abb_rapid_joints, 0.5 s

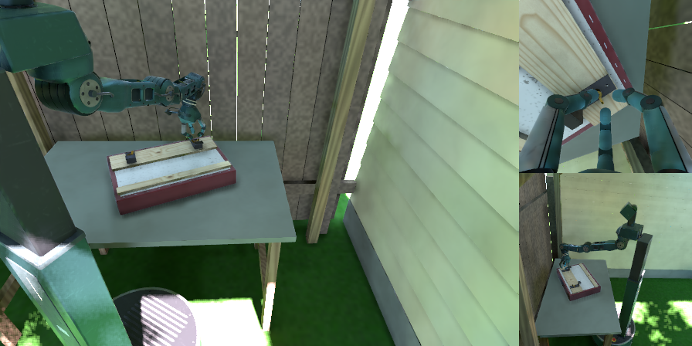R joints -10 64 22 12 -111 17, 638 120 132, 24 5 -97, 97 -12 23, 26, tips 0 -21 153, 18 11 152, -19 11 152. Torso joints 689. Base. Camera -319 -678 819, 73 35 -59, 46 -89 5
MoveAbsJ [-10.0,64.0,22.2,11.5,-110.7,16.8], vmax, fine, tool0;
g_MoveTo 26.3;
Set_thumb [0.0,-21.5,152.5];
Set_index [18.3,10.6,152.2];
Set_middle [-18.9,10.9,152.3];
Set_torso [689.2];
Set_base [0.0,0.0,0.0];

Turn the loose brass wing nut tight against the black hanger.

MoveAbsJ [-16.0,63.1,20.3,-17.6,-107.8,-25.1], vmax, fine, tool0;
g_MoveTo 26.8;
Set_thumb [0.0,-21.5,152.9];
Set_index [18.1,10.7,152.2];
Set_middle [-20.0,11.4,153.1];
